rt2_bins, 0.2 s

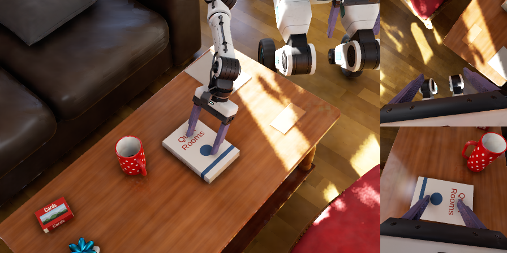R 605 -530 494, 30 -32 -90, -72 -69 0, 90. L 368 -52 683, 0 0 -100, 0 -100 0, 128. Camera 1390 -544 1653, -59 -1 -81, 5 100 -5

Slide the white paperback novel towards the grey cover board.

0 104 143 128 132 133 130 75 128 128 128 128 128 128 0
